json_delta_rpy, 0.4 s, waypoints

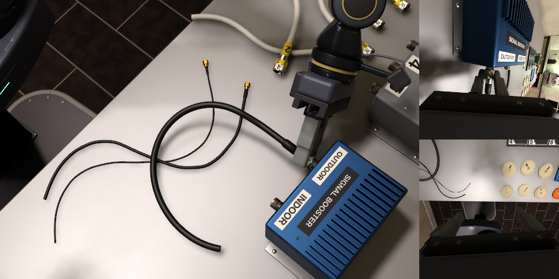R 375 -176 303, 0 0 -100, 0 -100 0, 110. L 651 229 44, 18 -77 -61, -7 -63 77, 19. Camera 753 -34 780, -29 26 -92, 81 58 -9

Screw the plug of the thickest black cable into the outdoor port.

{"right": {"position": {"x": 0.2, "y": -0.2, "z": -0.1}, "rotation": {"roll": 0.0, "pitch": -0.1, "yaw": 0.0}}, "left": {"position": {"x": -0.5, "y": -1.6, "z": -1.1}, "rotation": {"roll": 24.8, "pitch": -2.4, "yaw": -0.4}, "grip": 0.00}}
